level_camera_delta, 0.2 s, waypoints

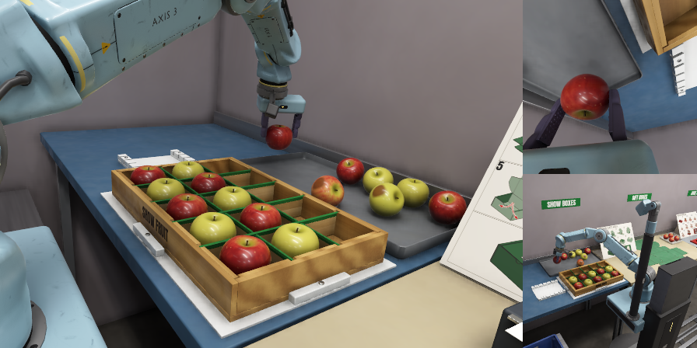R 26 184 910, -5 98 20, -97 0 -23, 63. Base. Camera 299, 2 30 95, 100 -8 0

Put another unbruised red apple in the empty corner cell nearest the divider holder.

R465493472500512500496 B500500500
